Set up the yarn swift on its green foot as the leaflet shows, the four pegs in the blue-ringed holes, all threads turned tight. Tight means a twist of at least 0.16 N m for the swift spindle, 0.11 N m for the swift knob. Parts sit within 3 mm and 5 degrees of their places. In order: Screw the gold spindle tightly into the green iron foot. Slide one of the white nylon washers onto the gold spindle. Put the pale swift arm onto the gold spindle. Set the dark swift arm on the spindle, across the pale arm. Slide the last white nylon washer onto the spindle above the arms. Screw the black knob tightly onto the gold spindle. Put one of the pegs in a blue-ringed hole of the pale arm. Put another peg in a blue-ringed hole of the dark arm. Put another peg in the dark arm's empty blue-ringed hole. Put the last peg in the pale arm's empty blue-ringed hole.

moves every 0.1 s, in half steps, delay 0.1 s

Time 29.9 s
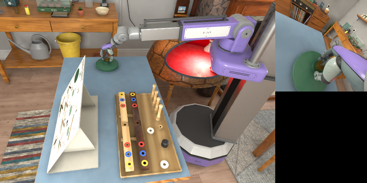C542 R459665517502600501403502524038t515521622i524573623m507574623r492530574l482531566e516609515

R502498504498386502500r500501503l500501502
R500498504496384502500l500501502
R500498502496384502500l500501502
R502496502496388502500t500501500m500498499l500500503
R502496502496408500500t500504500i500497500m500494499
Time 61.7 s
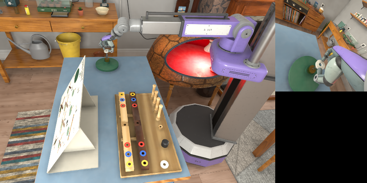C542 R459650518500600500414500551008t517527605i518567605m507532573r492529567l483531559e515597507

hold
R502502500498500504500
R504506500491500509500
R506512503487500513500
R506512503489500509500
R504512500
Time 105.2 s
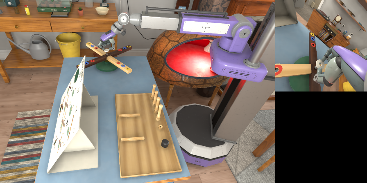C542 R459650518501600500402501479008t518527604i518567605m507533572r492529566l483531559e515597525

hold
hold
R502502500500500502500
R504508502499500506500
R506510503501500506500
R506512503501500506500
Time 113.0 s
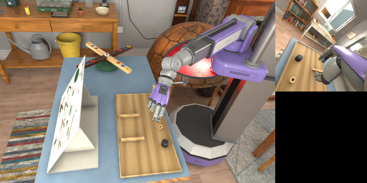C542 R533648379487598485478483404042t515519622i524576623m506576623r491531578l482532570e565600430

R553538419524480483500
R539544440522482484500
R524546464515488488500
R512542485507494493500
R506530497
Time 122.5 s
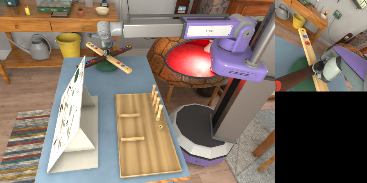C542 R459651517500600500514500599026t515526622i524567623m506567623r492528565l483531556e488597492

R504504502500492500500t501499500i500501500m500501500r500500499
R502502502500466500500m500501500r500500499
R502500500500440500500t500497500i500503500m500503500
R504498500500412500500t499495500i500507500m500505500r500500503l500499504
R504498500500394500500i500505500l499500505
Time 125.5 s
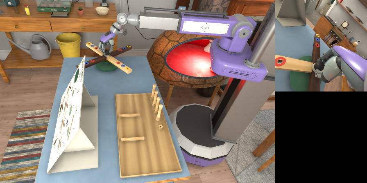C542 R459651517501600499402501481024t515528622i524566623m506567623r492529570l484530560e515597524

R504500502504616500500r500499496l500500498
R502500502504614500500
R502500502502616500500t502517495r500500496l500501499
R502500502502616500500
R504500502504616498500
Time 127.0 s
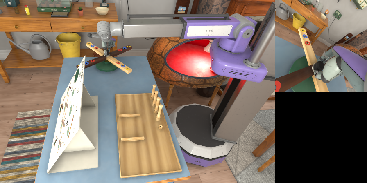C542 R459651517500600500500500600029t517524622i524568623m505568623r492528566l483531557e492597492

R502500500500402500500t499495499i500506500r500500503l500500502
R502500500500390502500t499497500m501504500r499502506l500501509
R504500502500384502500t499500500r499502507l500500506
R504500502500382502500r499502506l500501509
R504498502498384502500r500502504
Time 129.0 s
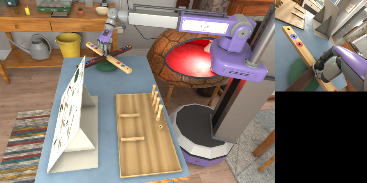C542 R459651517500600500457500410027t515527622i524568623m506568623r492532578l482532570e497597539

R502500502500518500500i499492499r500499496l502499496
R502500502500542500500t501511497i499492499m499493498r500499496l502499496
R502500500500574500500r500499496l501499496
R502500502502598500500r500499496l501499496
R504500502502610500500t501514496i499491498m500493498r500499496l501499496
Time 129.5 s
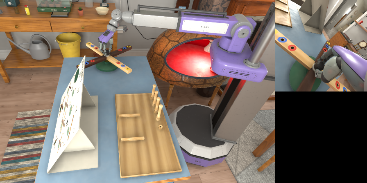C542 R459651517501600500422501438025t516527622i524567623m506567623r492530572l483530563e507597534

R504500502502614502500t501515495m500492497r500499496l501500496
R502500502502614502500t501517495i498489498m500491497r500499496
R502500502502614502500r500499496
R502500500502616502500r500499496l500500498
R502500502502616500500r500500496
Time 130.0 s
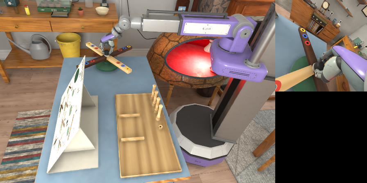C542 R459651517501600499405501530024t516528622i524567623m506567622r492528567l484530558e516597513

R502500502502616500500
R502500502504616498500
R502500502504616498500t500518494r500500497l500501500
R502500502502612498500
R502500502502600498500
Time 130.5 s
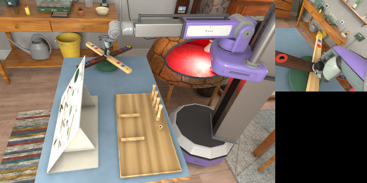C542 R459651517499600499473501596024t516527622i524566623m506566622r492528564l483531556e500597494

R504500502502582498500t500514496i499493498m500495498
R504500502500556498500t501505499i500498500m500498500r499500500
R504500502500530498500t501500500i500501500m500501500r500500501
R504500502500508498500t501500500i500501500
R502500500500492498500t501500500i500501500m500501500
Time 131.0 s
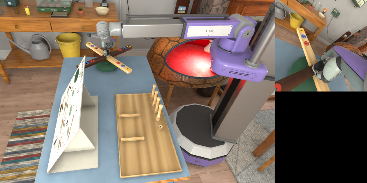C542 R459651518500600501515499599028t515524622i524567623m506567623r492528565l483531556e488597492

R502500500498466500500i500501500m500502500
R502500500498438500500t500498500i500504500m500503500
R504500502500412500500t499495500i500507500m500506500r500500503l500500502
R504500502500394500500t499495499m500504500r499501506l500499506
R504500500500386502500t499498499m500503500l499500510
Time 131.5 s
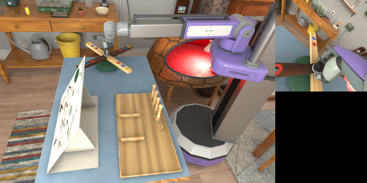C542 R459651518501600500460500592037t516521622i524573624m506572623r492528568l483531559e502597496

R504500500498384502500i499501499l499500506
R504500500498384502500t500502500r500501503
R502500502498384502500r500501503l500501502
R502498502498384504500r500501503
R502498502498382504500r500501503l500501502
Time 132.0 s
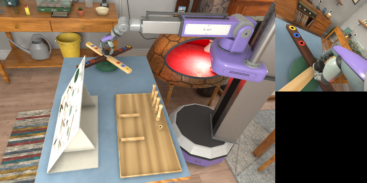C542 R459652517502600501401502516037t515522622i523574623m506573623r492530574l482531566e516597515

R502498502498384504500r500501503l500501505
R502498502498384502500
R500498502496384502500
R500498502496386500500t500501500m500499500
R500496504496408500500t500504500i500497500m500496500
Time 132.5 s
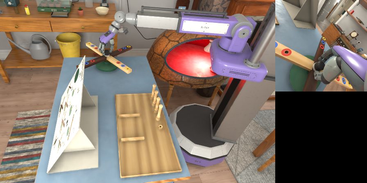C542 R459652517500600502432501427037t515522622i523574623m506573623r492531578l482532570e505597535

R502496502496434500500
R502498502496464500500t500504500m500496500
Rt500504500i500498500m500496500
Ri500498500m500501500
R502500500500500500500t499499500i500498500m500501500
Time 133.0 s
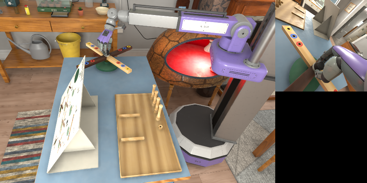C542 R459651518500600500457500410028t516527622i523570623m506570623r492531578l482532570e497597540

Ri500498500
Ri500498500
R502500500500502500500i500497500
R504500500500514500500t500503499i500501500m500498499
R504500502500532500500t501509498i500498500m500495499r500499497l501500498
R504500502500558500500m500496499r500499496l502499496
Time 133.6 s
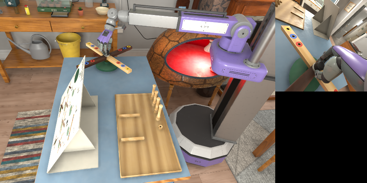C542 R459651517500600500452500412028t515526622i523569623m506569623r492531578l482532570e499597539

R502500500500586500500i500497499m500496499r500499496
R502500500500606502500t501508498i499495499m500495499r500499496l502499496
R502500500502614502500t501510497m500494498r500499496l501499496
R502500500502616502500t502512496i499494499r500499496
R502500500502614502500t502514496m500493498r500499496l501499496
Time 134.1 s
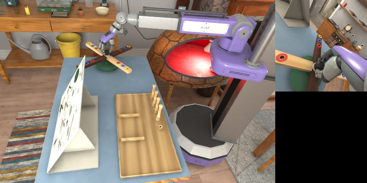C542 R459651517501600500404501473025t515528621i524568623m506568622r492530572l483530563e515598524

R502498500502614502500t502515495i499493498m500493497r500499496
R502498500502614500500r500499496l501500497
R500498500502616500500t502516495i499492498m499492497r500499496
R500498502504616500500r500499496l500501498
R500498502504616500500
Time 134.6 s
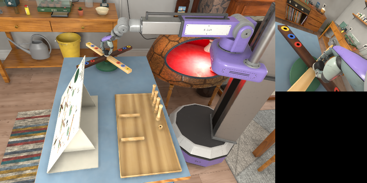C542 R459652517501600498424502565024t515528621i524568622m506567622r492528567l484530559e511598502

R502498502504614500500
R502498502502608498500m500493498r500501498l500501499
R502498504502594498500
R502498504502570498500t501509498i499496500m500496499r500500499
R502498502502544498500t500501500i500501500m500500499r500499501l500499501
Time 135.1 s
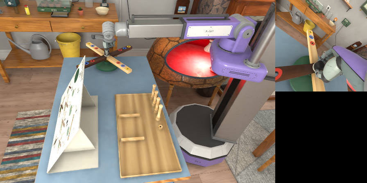C542 R459652517499600500502500600024t515528621i524567622m506567622r492529565l483531557e491598492

Rt500500499m500501500l500499501
R502498502500502498500t500500499i500501500m500501500
R502500502500480498500t501500500i500501500m500501500
R502500502500452500500t501500500i500502500m500502500
R504500502500424500500t501499500m500503500
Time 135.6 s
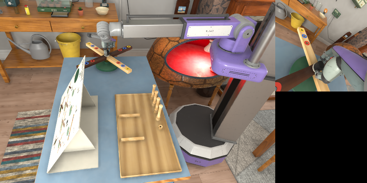C542 R459651517500600500506500600029t515525622i524569622m506568622r493527566l483530557e492598492

R504500502500402500500i500501500
R504500500500390500500i500499500
R504500500498384502500i500498500
R504498502498384502500t499499500i500499500r500501502l500500502
R504498502498384502500t499498500i500502500m500501500r500500503l501499505
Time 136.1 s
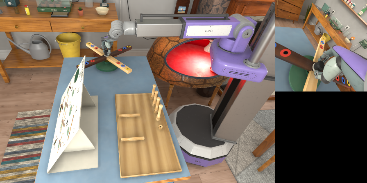C542 R459652517502600500427501569031t516524622i524569622m506571622r493527566l483530557e512598504

R504498502500384504500
R502500502498386504500r499500503l500500504
R502500504498384502500r499501503
R502498504498384502500i500501500m500501500r499501503l499502505
R502498504496384502500i500502501m500501501r500501503l500501505
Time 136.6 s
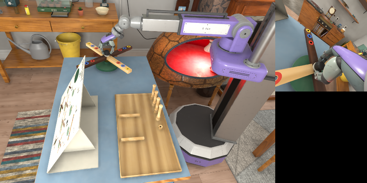C542 R459652517501600502403502477035t515522622i524571622m506572622r492528571l483530563e513598526

R500498502496382500500r500501503
R500498502496396500500t500503500i500499500m501498500r500503505l500502505
R500498502496420500500t500504500i500495500m501495500
R502498502496448500500i500494500m500495500
Rt500504500m500496500
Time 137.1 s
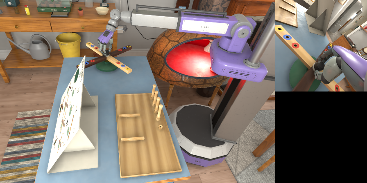C542 R459651517500600501452501412030t515525622i524570623m507570623r492531578l482532570e498597539

Ri500494500m499500500l500500501
Rt500502500i500497500m500498500
Rt501508498i499494499m500495499r500499497l501500498
R504500500500502500500t501512496i499493498m500493497r500499496l502499496
R504500500500518500500t501510497m500494498r500499496
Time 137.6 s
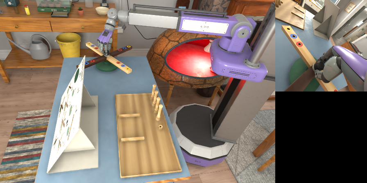C542 R459651517500600500457500410026t515527622i524567623m506568623r492531577l482532569e497597539

R504500500500542500500t501511497i499493498m500494498r500499496l502499496
R504500502500572500500t501512497i499492499m500493498r500499496l501499496
R502500502500598500500t502514495i499492498m500492497r500499496l501499496
R502500502502612500500t503516495i498491498m499491497r500499496l501499496
R504500502502616502500r500499496l501500496
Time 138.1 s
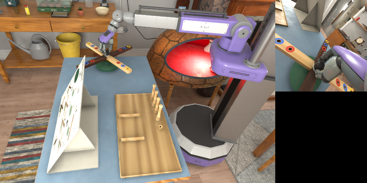C542 R459652517501600500416501445025t514528621i524567623m507568623r492530572l484530563e511598530

R504500500502616502500r500499496
R502500500502614502500r500499496
R502500500502614502500i499490498r500499496l500500498
R502500500502614500500
R502500502504616500500t501515495r500500496l500501499
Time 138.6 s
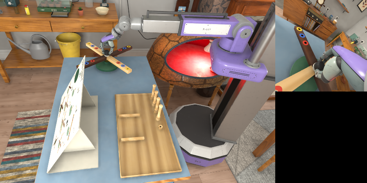C542 R459652517501600499408501539025t515528621i524567623m506568623r492528567l484530558e515598508

R502500502504616500500
R502500502504616500500
R502498502502614498500
R502498502502602498500
R502498502502584498500t501512496i498493498m500495498
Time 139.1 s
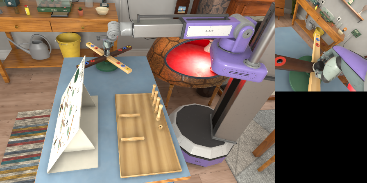C542 R459652517499600499481501598024t515527621i524566623m505567622r492529565l483531557e496598493

R502498502502556498500t501504499i500498500m500498500r500500499
R502498502500532498500t501500500i500501500m500501500r500500501l500499500
R504498502500510498500t501500500r499500500l500499500
R502500502500492500500t501500500i500502500m500501500r500500499l500501500
R502500500500466500500m500502500r500500499l500501500
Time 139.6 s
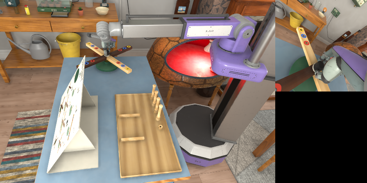C542 R459651517500600500514500599028t515524622i524567623m505567622r492528565l483530557e489598492

R502500500500438500500t500498500i500504500m500504500
R504500500500412500500t500497500m500504500
R504500502500394500500i500503500
R504500500500386502500t500499500i500503500m500502500r500500503l500500502
R502500500500384502500r499501506l500500506
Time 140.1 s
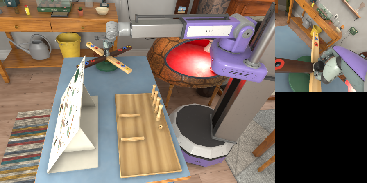C542 R459652517501600500451501587035t515522622i524572623m505572623r492528565l483531556e507598499

R504500502498384502500m501501500l500500510
R504498502498384502500i499500500r499502508l499501511
R504498502498384504500r500502506
R502498502498384504500r500501503l500501506
R500498504498384502500r500501502l500501502
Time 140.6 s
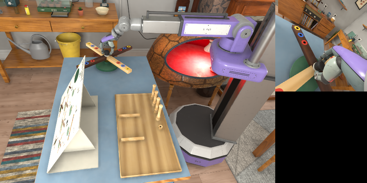C542 R459652517501600501400501506036t515522622i524573623m506573623r492531576l482532568e516598520

R500498504498384502500l500501502
R500498502496384502500r500500501
R502498502496386502500t500501500i500498500m500499500
R502498502496408500500t500505500i500495500m500496500
R502498502496434500500
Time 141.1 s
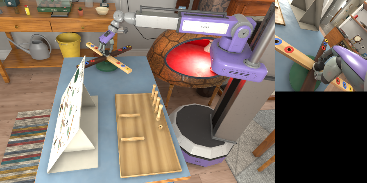C542 R459652517500600501438501421035t515522622i523572623m506573623r492531578l481533570e501597537

R502498502498464500500i500495500m500496500
R502500502498486500500t499504500i500495500m500496500
Rt499499500i500499500m500495500
Rt500504499i500497499m500499499l501500500
Rt501511497i499494499m500496498r500499496l501499497
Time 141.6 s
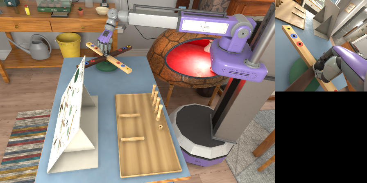C542 R459651517499600500457500410028t515526622i524569623m506568623r492531578l481533570e497598539

R502500502500510500500t502518494i499490498m499493497l502499496
R502500500500528500500i499490498m499492497r500499496
R502500500500558500500t502517494i499488497m499491497r500499496l502500496
R502500500500586500500r500499496l501499496
R502500502500606500500r500499496
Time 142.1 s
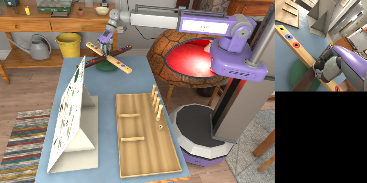C542 R459652517500600500435500424024t516528621i524567623m506567622r492530574l483532565e505598535

R502500502502614500500i498490498r500499496l501499496
R502500500502616500500r500499496l501500496
R502500500502616502500
R502500500502614502500t501517495r500499496l500500497
R502500502502616502500
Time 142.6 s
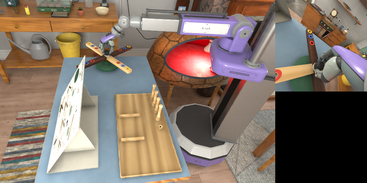C542 R459652517501600499401501511024t516528621i524567623m505567622r492529568l484531559e516598515

R502500502504616500500r500500496
R502500502504616498500
R502500502502616498500
R502500502502616498500
R502500502502608498500
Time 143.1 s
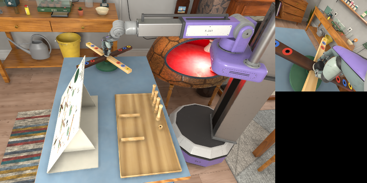C542 R459652517500600498454501589024t516528622i524567623m505567622r492528565l483531557e502598496

R502500502502594498500
R502498502502570498500t500509497i499495499m500497499
R502498502502542496500t501500500i500501500m500501500r500500501
Rt501500500r500500501
R504500502500502498500t501500500i500501500m500501500r500500499
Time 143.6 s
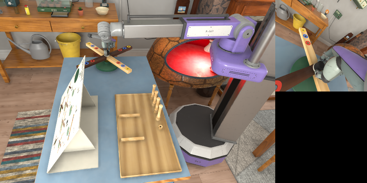C542 R459652517500600500514500599027t515526622i524567623m505567622r492528566l483531557e488598492

R504500502500480500500t501500500i500501500m500501500r500500499
R502500502500454500500i500502500m500502500
R502500500500426500500t500497500i500504500m500504500
R504500500500402500500t500496499i500504500m500503500
R504500500500388500500
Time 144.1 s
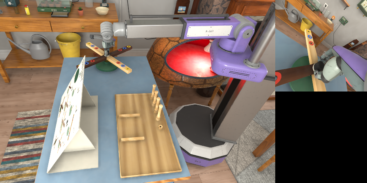C542 R458652517501600500478500598032t516523622i524571623m505571622r492528566l483530557e500598495

R504500500500384502500t499499500i500502500m500501500r500500503l499501504
R504500502498384502500m501501500r499501506l500500505
R504498502498384502500m501502501l499501510
R502498502498384502500l500501506
R502498502498384504500r500501503l500501505
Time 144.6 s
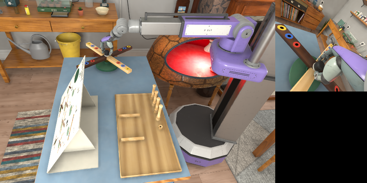C542 R459652517502600500406502535037t515521622i524573623m506573623r492529572l482531564e516598513

R502498504498384504500r500501503l500501504
R502498504498384502500r500501503l500501502
R502498504498382502500r500501503l500501502
R502498502496382502500l500501502
R500498502496396500500t500504500i500496500m500496500r500501502l500500503
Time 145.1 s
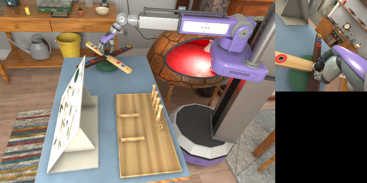C542 R459652517500600502420501441037t515521622i524573623m506574623r492531577l482532568e507598534

R500498502496420500500t500505500i500495500m500494500
R502500502496450500500t500505500i500495500m500494500
R502500502498476500500t500504500i500495500m500494500
Rt500504500i500494500m500499500
Rt500501500i499498500m500498499
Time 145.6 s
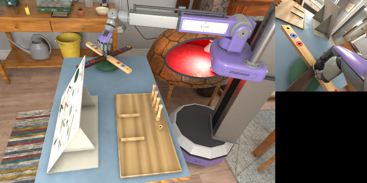C542 R459652517499600500458500409027t516526622i524568623m506568624r492531578l482532570e497598539

Rt500507498i499496499m500495498r500499498l501500499
R504500500498504500500t501513496i498493498m500491497r500499496l502499496
R504500500500520500500t501516495i499491498m500490497
R504500500500540500500t501516495r500499496l502499496
R504500500500566500500t502519493i499489498m499488496r500499496l502499496
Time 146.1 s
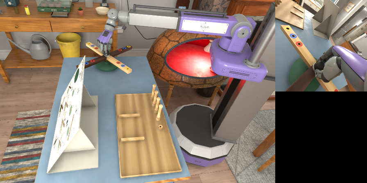C542 R459652517500600500450500413024t515528622i524567623m507567623r492531575l483531567e500598538

R502500502500584500500t503522492i498488497m499487495r500499496l501499496
R502500502500594500500t504524491i498487497m499486495r500499496l501499496
R504500502500596500500r500499496l501500497
R504500500502598502500r500499496l501500497
R504500500502596502500r500499496l500500498
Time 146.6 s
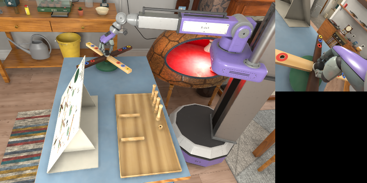C542 R459652517501600499405501469023t516528622i525567623m506567623r492529570l484530561e514598525

R502498500502582502500r500499496l500500498
R502498500502566502500
R502498500502542500500t502523491r500500496l500501499
hold
Rt502520493i498489498m500489496l500501499
